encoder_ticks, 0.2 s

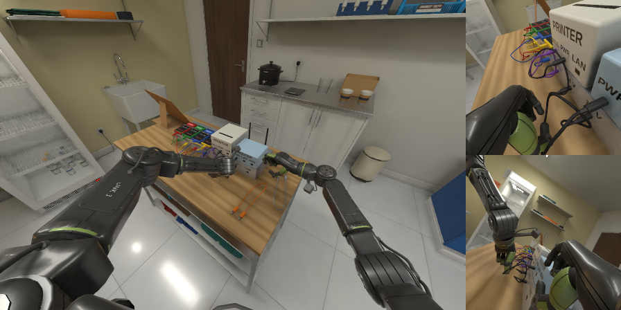R joints 48 11 -31 55 108 -55 -71, 618 17 156, 15 71 -69, 33 62 71, 17, tips 17 24 106, 17 70 108, 6 43 75, -10 41 66, -21 40 59. L joints 79 26 -111 70 44 -68 145, 646 230 32, 37 -16 -92, -33 -94 3, 6, tips 17 -32 106, 18 -62 108, 6 -44 72, -10 -40 66, -22 -39 58. Torso joints 468. Base. Head 16 39. Camera 108 24 628, 75 21 -63, 27 -96 0
2590,2177,1693,2676,3278,1425,1236,17,17,24,106,17,70,108,6,43,75,-10,41,66,-21,40,59,2952,2339,781,2840,2550,1271,3697,6,17,-32,106,18,-62,108,6,-44,72,-10,-40,66,-22,-39,58,468,0,0,2048,2226,2492

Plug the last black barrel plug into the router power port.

2590,2177,1693,2676,3278,1425,1236,17,17,24,106,17,71,108,6,43,75,-10,41,66,-21,39,58,2968,2350,791,2856,2560,1256,3683,6,18,-32,106,18,-61,108,6,-44,73,-10,-40,66,-22,-39,59,468,0,0,2048,2226,2492
